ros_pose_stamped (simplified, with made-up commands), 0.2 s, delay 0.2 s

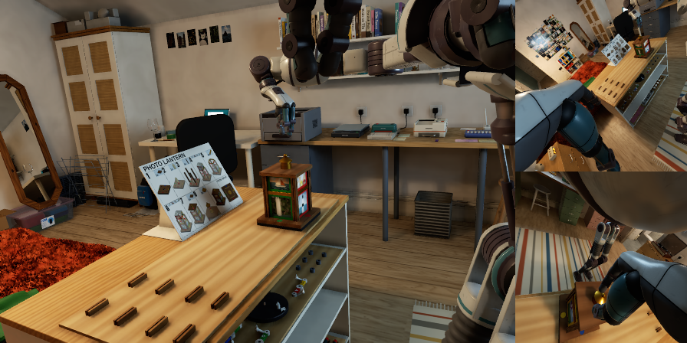R 443 -683 333, 0 0 -100, -56 83 0, 14, tips 21 33 153, 23 82 155, 9 53 92. L 247 454 572, 0 0 -100, -71 70 0, 119, tips 22 14 152, 30 -130 154, 6 -130 154. Base. Camera 294 758 568, 17 -95 -25, -98 -16 -8
right_pose: {position: {x: 0.4426, y: -0.6831, z: 0.3325}, orientation: {x: -0.295, y: 0.956, z: 0.002, w: 0.003}}
right_gripper: {position: 0.0142}
right_thumb: {thumb_x: 0.0210, thumb_y: 0.0332, thumb_z: 0.1529}
right_index: {index_x: 0.0230, index_y: 0.0823, index_z: 0.1547}
right_middle: {middle_x: 0.0085, middle_y: 0.0533, middle_z: 0.0922}
left_pose: {position: {x: 0.2467, y: 0.4541, z: 0.5717}, orientation: {x: -0.385, y: 0.923, z: 0.002, w: 0.001}}
left_gripper: {position: 0.1190}
left_thumb: {thumb_x: 0.0215, thumb_y: 0.0137, thumb_z: 0.1519}
left_index: {index_x: 0.0299, index_y: -0.1296, index_z: 0.1536}
left_middle: {middle_x: 0.0058, middle_y: -0.1302, middle_z: 0.1545}
base: {forward: 0.0000, left: 0.0000, turn_left: 0.000}

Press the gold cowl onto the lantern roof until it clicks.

right_pose: {position: {x: 0.4422, y: -0.7271, z: 0.3419}, orientation: {x: -0.295, y: 0.955, z: -0.002, w: 0.000}}
right_thumb: {thumb_x: 0.0212, thumb_y: 0.0330, thumb_z: 0.1528}
right_index: {index_x: 0.0221, index_y: 0.0829, index_z: 0.1546}
right_middle: {middle_x: 0.0081, middle_y: 0.0538, middle_z: 0.0931}
left_pose: {position: {x: 0.2470, y: 0.4541, z: 0.5719}, orientation: {x: -0.385, y: 0.923, z: 0.002, w: 0.001}}
